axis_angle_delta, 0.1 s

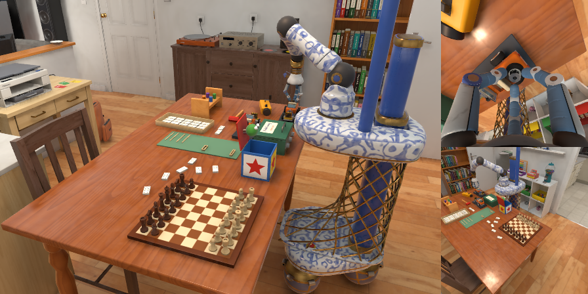R 299 -396 107, -1 -1 -100, -94 -35 1, 31, tips 0 -24 147, 20 11 147, -20 12 147. Base. Camera 59 1514 760, 30 -84 -46, -94 -34 0

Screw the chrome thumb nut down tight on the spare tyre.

position: 0.0 0.0 0.0; rotation: 0.00 0.00 1.00 28.0; gripper: 3.0; thumb: 0.0 0.0 0.0; index: 0.0 0.0 0.0; middle: 0.0 0.0 0.0
